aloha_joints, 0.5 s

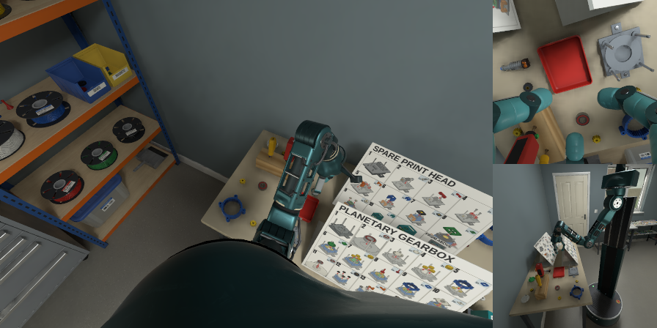R joints 38 27 108 -32 -105 -145, 391 -315 261, -1 0 -100, 0 100 0, 50, tips 0 -33 153, 29 17 153, -29 17 153. Torso joints 839. Base. Camera 100 -17 873, 55 -13 -82, -23 -97 0
[0.663, 0.465, 1.877, -0.553, -1.824, -2.527, 0.34, 0.000, -0.033, 0.153, 0.029, 0.017, 0.153, -0.029, 0.017, 0.153, 0.839, 0.000, 0.000, 0.000]

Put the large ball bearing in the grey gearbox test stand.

[0.464, 0.447, 1.604, -0.536, -1.591, -2.360, 0.34, 0.000, -0.033, 0.153, 0.029, 0.017, 0.153, -0.029, 0.017, 0.153, 0.839, 0.000, 0.000, -0.001]
